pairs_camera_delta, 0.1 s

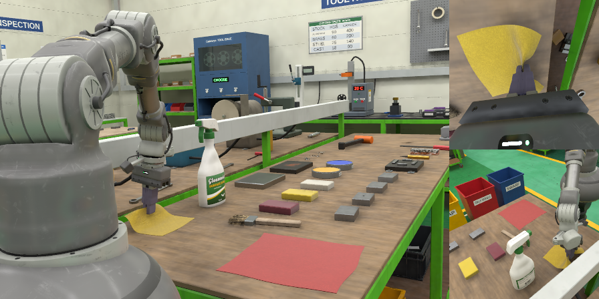R -207 162 1201, -10 97 21, -89 -18 42, 3. Camera 1213, -5 -99 -14

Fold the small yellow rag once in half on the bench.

position x=+16 y=-15 z=-10 rotation rx=+5.8 ry=-1.4 rz=+11.1 grip=+1
